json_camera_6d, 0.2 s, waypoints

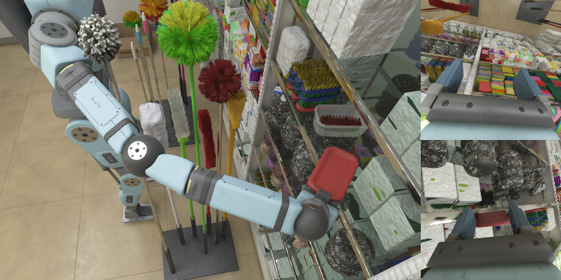R 287 162 775, 44 -7 89, -80 -48 36, 61. L -22 -567 851, 1 60 80, -17 -79 59, 94. Camera 1973, 0 -60 -80
{"right": {"position": [0.287, 0.162, 0.775], "rotation": [-0.402, 0.875, 0.270, -0.800, -0.479, 0.361], "gripper": 0.061}, "left": {"position": [-0.022, -0.567, 0.851], "rotation": [-0.986, 0.138, -0.096, -0.168, -0.790, 0.589], "gripper": 0.094}}

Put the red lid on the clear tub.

{"right": {"position": [0.288, 0.161, 0.775], "rotation": [-0.402, 0.875, 0.270, -0.800, -0.479, 0.361], "gripper": 0.058}, "left": {"position": [-0.022, -0.567, 0.851], "rotation": [-0.986, 0.138, -0.096, -0.168, -0.790, 0.589], "gripper": 0.094}}
